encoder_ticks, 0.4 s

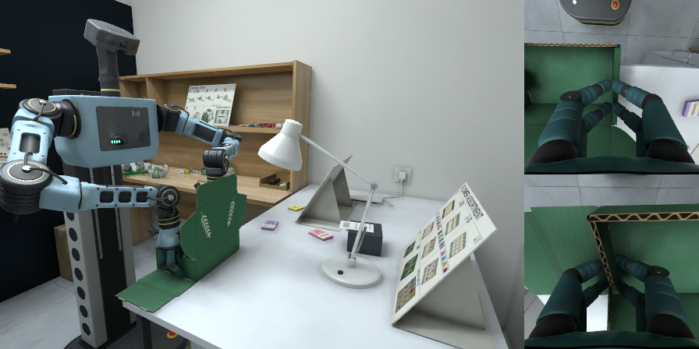R joints 55 34 -86 101 50 -76 -22, 434 -99 764, 15 1 -99, -3 100 0, 0, tips 19 -4 129, 19 10 129, -19 5 129, -19 -9 131. L joints 63 38 -82 108 67 -88 -19, 415 111 843, 0 0 -100, -4 100 0, 0, tips 18 6 130, 19 -7 131, -19 -7 130, -19 7 130. Torso joints 702. Base. Camera 1018 -640 1212, -48 85 -21, 87 49 1
2669,2438,1066,3192,2618,1183,1802,0,19,-4,129,19,10,129,-19,5,129,-19,-9,131,2760,2481,1117,3273,2808,1046,1830,0,18,6,130,19,-7,131,-19,-7,130,-19,7,130,702,0,0,2048

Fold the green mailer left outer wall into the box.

2662,2437,1059,3187,2601,1195,1807,0,19,4,126,19,-4,123,-19,-7,123,-19,7,123,2769,2355,1112,3167,2799,1035,1847,31,18,26,131,19,-26,132,-19,-25,131,-19,26,131,702,0,0,2048
